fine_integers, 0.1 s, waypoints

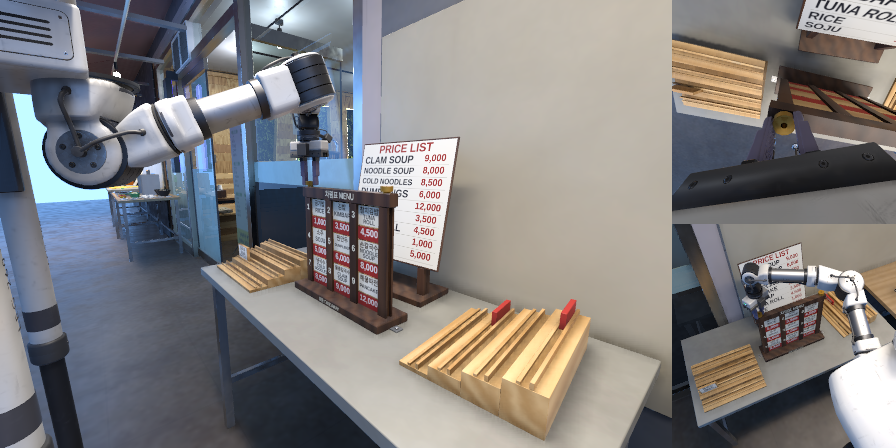R 761 206 342, 1 0 -100, 43 -90 0, 27. Base. Camera 231 -630 391, 59 79 -18, 80 -60 -1
76121,20613,34219,30601,6969,123,2688,0,0,0

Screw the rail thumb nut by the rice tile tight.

76081,20532,34311,31392,-1603,186,0,4,15,5
